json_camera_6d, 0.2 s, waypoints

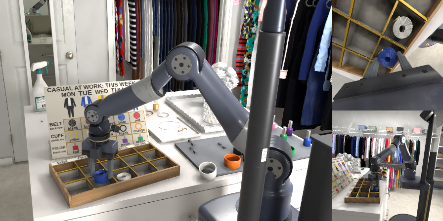R -221 214 1182, -2 94 35, 97 10 -21, 53. Base. Camera 1592, 3 -94 -34
{"arm": {"position": [-0.221, 0.214, 1.182], "rotation": [0.231, -0.331, 0.915, 0.973, 0.099, -0.209], "gripper": 0.053}, "base": [0.000, 0.000, 0.000]}

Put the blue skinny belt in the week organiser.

{"arm": {"position": [-0.221, 0.229, 1.188], "rotation": [0.234, -0.328, 0.915, 0.972, 0.105, -0.211], "gripper": 0.044}, "base": [0.000, 0.000, 0.000]}
